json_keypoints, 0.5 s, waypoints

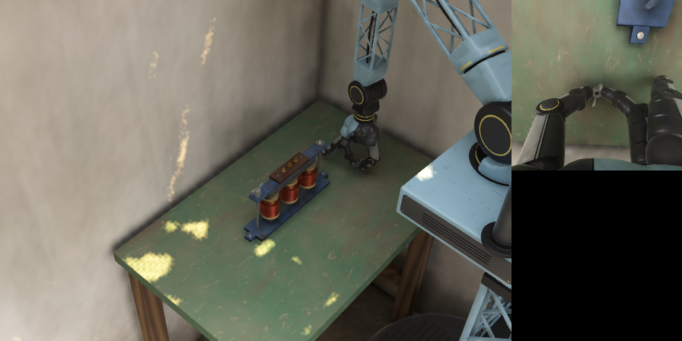R 532 -112 833, -1 1 -100, 100 7 -1, 12, tips 0 -18 176, 30 105 172, 0 17 178, -30 96 176. Camera -344 1143 2269, 52 -49 -70, -69 -72 -1
{"arm": {"points": [532.7, -112.4, 952.7, 515.8, -112.6, 832.8, 547.7, -110.5, 832.6], "thumb": [0.0, -18.3, 175.8], "index": [30.3, 105.1, 172.1], "middle": [0.0, 16.9, 177.9], "ring": [-30.3, 96.0, 175.8]}}

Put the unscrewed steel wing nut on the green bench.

{"arm": {"points": [531.7, -111.6, 946.1, 521.5, -111.7, 826.2, 541.5, -110.4, 826.1], "thumb": [0.0, -14.4, 174.9], "index": [30.3, 106.1, 171.4], "middle": [0.0, 10.8, 176.0], "ring": [-30.3, 95.3, 176.3]}}
